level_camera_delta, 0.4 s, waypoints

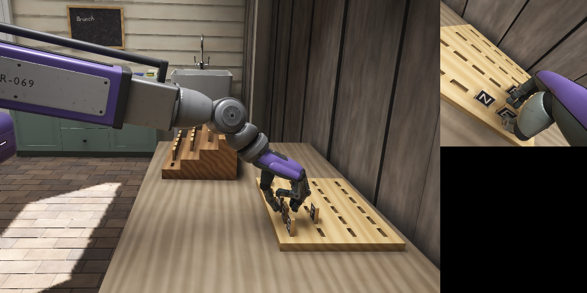R 144 328 684, 11 99 1, 99 -11 4, 21, tips 15 29 122, 24 65 123, 6 66 123, -9 31 78, -18 32 70. Base. Camera 382, 1 29 96, 100 -3 0

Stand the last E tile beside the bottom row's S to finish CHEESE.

R500500500500499500489t500508500i498497499m498497500r500500499l500500501 B500500500
